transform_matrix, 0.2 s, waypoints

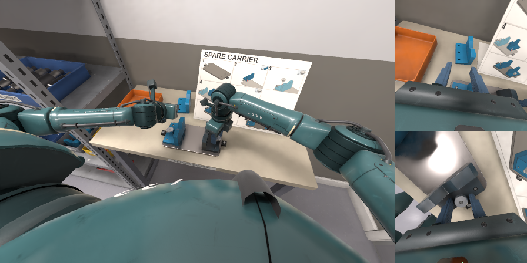R 462 53 39, -1 -1 -100, 95 -31 0, 39. L 500 267 117, 82 9 -56, 10 -99 -1, 43. Base. Head 18 51. Camera 102 23 516, 60 19 -78, 30 -95 0
right matrix: 0.312 0.950 -0.007 0.462 0.950 -0.312 -0.008 0.053 -0.009 -0.004 -1.000 0.039; gripper: 0.039
left matrix: 0.562 0.103 0.821 0.500 0.050 -0.995 0.091 0.267 0.826 -0.010 -0.564 0.117; gripper: 0.043
base: 0.000 0.000 0.000
head: 0.307 0.894

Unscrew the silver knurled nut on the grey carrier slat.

right matrix: 0.312 0.950 -0.005 0.462 0.950 -0.312 -0.006 0.053 -0.007 -0.003 -1.000 0.037
